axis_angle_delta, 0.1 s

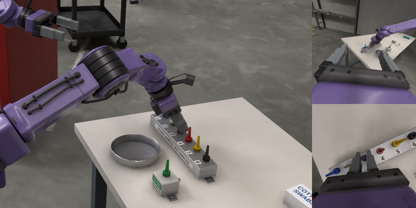R 661 -6 60, 51 -15 -85, -28 -96 1, 19. L 427 358 241, 74 -67 -10, -67 -74 0, 94. Camera -23 -1131 819, 41 78 -47, 90 -43 8

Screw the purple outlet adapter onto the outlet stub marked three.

right position: 0.0 -0.2 -0.1; rotation: 0.01 -0.02 -1.00 22.5; gripper: 0.0
left position: 0.0 0.0 0.0
